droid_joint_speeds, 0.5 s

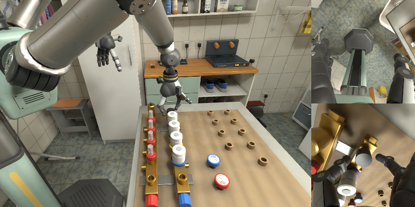R joints -34 129 20 114 -58 19 148, 466 -395 86, 1 0 -100, 99 -16 1, 52, tips 0 -36 145, 23 102 130, 0 34 146, -23 102 130. L joints 136 5 -105 106 -65 41 -76, 408 -47 239, 0 0 -100, 0 -100 0, 126, tips 0 76 145, 23 -74 147, 0 -74 147, -23 -74 147. Torso joints 737. Base. Camera 6 -771 482, 60 61 -52, 69 -72 -4

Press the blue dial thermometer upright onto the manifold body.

[0.24, 0.00, -0.04, -0.01, -0.14, 0.17, -0.17, 0.59, 0.000, 0.000, 0.000, 0.000, 0.002, -0.002, 0.000, 0.000, 0.000, 0.000, 0.000, 0.000, 0.00, 0.00, 0.00, 0.00, 0.00, 0.00, 0.00, 0.00, 0.000, 0.000, 0.000, 0.000, 0.000, 0.000, 0.000, 0.000, 0.000, 0.000, 0.000, 0.000, 0.000, 0.000, 0.000, 0.000]
